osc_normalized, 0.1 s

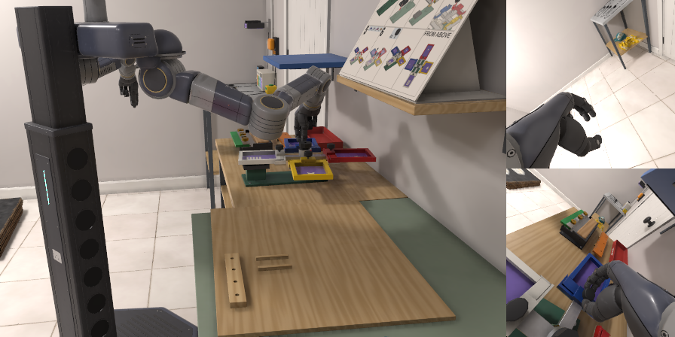R 553 -319 108, -1 -1 -100, 64 77 -1, 18, tips 14 31 124, 23 63 125, 6 64 125, -10 40 62, -21 39 56. L 467 492 154, -1 0 -100, -58 -82 1, 34, tips 15 -22 124, 24 -71 125, 6 -71 125, -10 -41 66, -21 -39 60. Base. Camera -732 -1259 517, 71 64 -31, 67 -75 -2

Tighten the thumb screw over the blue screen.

[0.000, 0.004, -0.002, -0.002, 0.001, -0.270, 0.96, 0.004, 0.019, -0.012, 0.000, -0.013, -0.006, -0.001, -0.012, -0.006, 0.000, 0.000, -0.006, 0.000, 0.000, 0.000, 0.000, 0.000, 0.000, 0.000, 0.000, 0.000, 0.29, 0.000, 0.000, 0.000, 0.000, 0.000, 0.000, 0.000, 0.000, 0.000, 0.000, 0.000, 0.000, 0.000, 0.000, 0.000, 0.000, 0.000, 0.000]
